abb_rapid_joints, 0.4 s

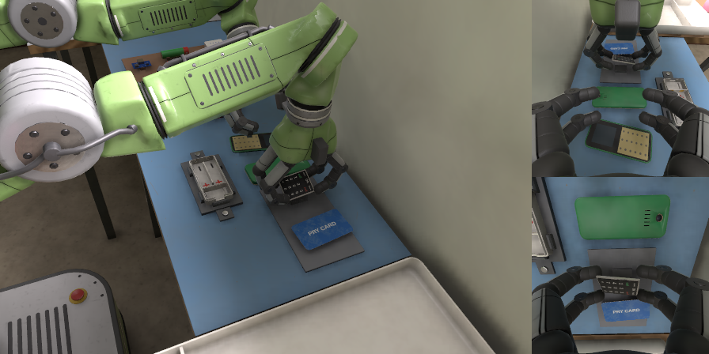R joints -1 12 86 5 45 -128 46, 585 -190 25, 0 0 -100, 100 0 0, 41, tips 18 -30 132, 18 27 130, -18 29 131, -18 -30 131. L joints -8 12 73 13 87 -107 46, 589 -77 64, 0 -80 -60, -100 0 1, 53, tips 18 35 134, 18 -34 134, -18 -34 134, -18 34 134. Torso joints 568. Base. Camera 332 -585 513, 32 63 -71, 92 -40 5
T_ROB_R: MoveAbsJ [-0.9,11.6,86.2,4.6,45.5,-127.8,46.4], vmax, fine, tool0;
T_ROB_R: g_MoveTo 41.1;
T_ROB_R: Set_thumb [18.5,-30.0,132.0];
T_ROB_R: Set_index [18.4,27.1,130.4];
T_ROB_R: Set_middle [-18.4,29.2,131.1];
T_ROB_R: Set_ring [-18.4,-29.8,131.3];
T_ROB_L: MoveAbsJ [-8.2,11.8,72.8,13.5,86.5,-107.4,45.7], vmax, fine, tool0;
T_ROB_L: g_MoveTo 52.8;
T_ROB_L: Set_thumb [18.4,34.7,133.9];
T_ROB_L: Set_index [18.4,-34.0,134.0];
T_ROB_L: Set_middle [-18.4,-34.0,134.1];
T_ROB_L: Set_ring [-18.4,34.3,134.0];
Set_torso [568.2];
Set_base [0.0,0.0,0.0];

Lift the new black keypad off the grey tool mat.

T_ROB_R: MoveAbsJ [-0.9,14.3,88.7,1.6,47.9,-131.5,48.9], vmax, fine, tool0;
T_ROB_R: g_MoveTo 45.0;
T_ROB_R: Set_thumb [18.5,-31.3,131.5];
T_ROB_R: Set_index [18.4,29.6,130.0];
T_ROB_R: Set_middle [-18.4,29.2,129.7];
T_ROB_R: Set_ring [-18.4,-29.3,129.9];
T_ROB_L: MoveAbsJ [-8.2,11.8,72.8,13.5,86.5,-107.5,45.8], vmax, fine, tool0;
T_ROB_L: g_MoveTo 53.1;
T_ROB_L: Set_thumb [18.4,34.8,133.9];
T_ROB_L: Set_index [18.4,-34.3,134.0];
T_ROB_L: Set_middle [-18.4,-34.3,134.2];
T_ROB_L: Set_ring [-18.4,34.2,134.1];
